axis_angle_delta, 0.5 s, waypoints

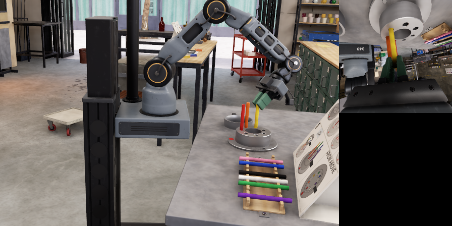R 422 -154 987, -62 -34 -70, 48 -88 0, 11. Base. Camera 60 -1481 1330, 3 96 -28, 100 -2 3

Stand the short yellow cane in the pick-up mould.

position: 0.0 0.0 0.2; rotation: 0.74 -0.66 -0.12 0.1; gripper: 2.2
base: 0.0 0.0 0.0
